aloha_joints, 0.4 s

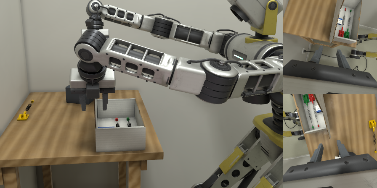R joints 102 29 -83 35 -76 104 -80, 591 -274 222, 0 31 -95, 100 1 0, 45. L joints 92 31 -72 49 -72 95 -68, 589 188 187, 0 -51 -86, -100 0 0, 45. Torso joints 287. Base. Camera 562 1063 485, -11 -95 -29, -99 11 1
[1.598, 0.534, -1.249, 0.852, -1.264, 1.649, -1.184, 0.41, 1.787, 0.501, -1.454, 0.605, -1.324, 1.810, -1.392, 0.41, 0.287, 0.000, 0.000, 0.000]

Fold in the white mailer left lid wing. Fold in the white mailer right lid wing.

[1.581, 0.523, -1.252, 0.872, -1.268, 1.623, -1.166, 0.37, 1.769, 0.508, -1.451, 0.653, -1.321, 1.784, -1.356, 0.36, 0.287, 0.000, 0.000, 0.000]
